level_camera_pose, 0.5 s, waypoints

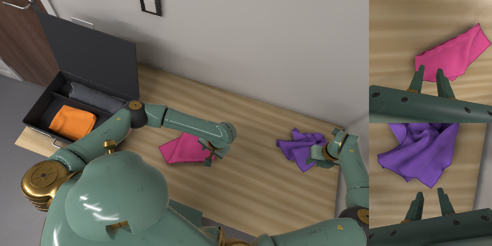R 533 951 265, 0 100 -1, 98 0 -20, 31. L 113 948 311, -11 99 6, -80 -13 59, 26. Base. Camera 1838, 2 91 41, 100 -2 0
R633738316500600499598500480031 L528737328489599506420487559026 B500500500

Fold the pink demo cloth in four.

L510732331498600502459497591031
